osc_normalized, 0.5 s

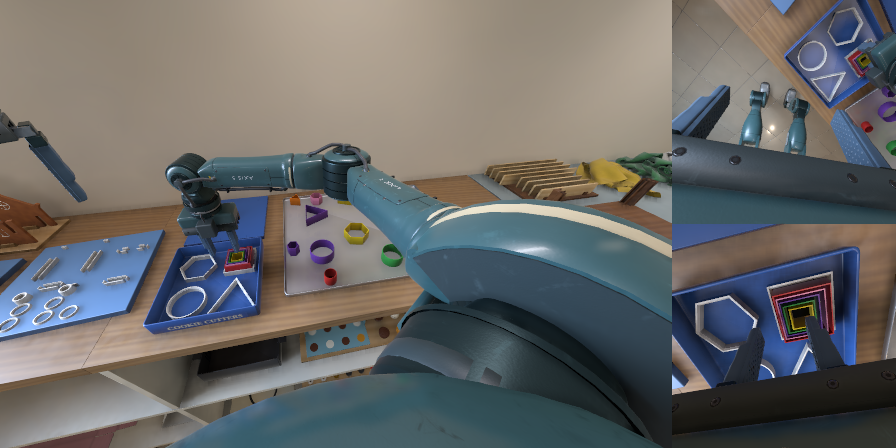R 565 -146 68, 0 0 -100, -56 -83 0, 46. L 511 57 323, 0 0 -100, 0 -100 0, 110. Base. Head -46 40. Camera 89 -61 480, 53 -55 -64, -72 -70 0

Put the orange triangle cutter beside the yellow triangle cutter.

[0.001, -0.003, 0.077, 0.000, 0.000, 0.000, 0.17, 0.000, 0.000, 0.000, 0.000, 0.000, 0.000, -1.00, 0.000, 0.000, 0.000, 0.000, 0.000]
